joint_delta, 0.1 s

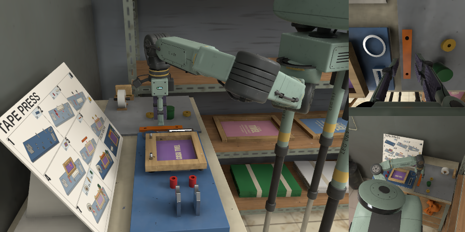R joints -37 111 80 114 67 90 -63, 616 -173 906, -1 0 -100, -27 -96 0, 40. Torso joints 584. Base. Camera 864 661 1311, -31 -86 -42, -94 34 0

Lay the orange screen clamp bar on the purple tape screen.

R500499502502502498500500 B500500500
